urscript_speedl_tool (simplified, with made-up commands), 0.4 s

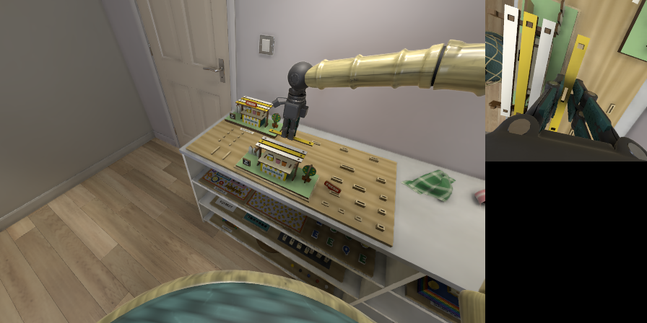R 195 452 641, 0 100 1, 53 -1 85, 18. Base. Head 9 44. Camera 630, 0 69 72, 100 0 0

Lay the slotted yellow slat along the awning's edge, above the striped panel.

speedl(in_tool([0.012, -0.168, -0.045, 0.00, 0.00, 0.00]), a=5)
rq_move(237)
set_base([0.000, 0.000, 0.000])
set_head([0.00, 0.00])
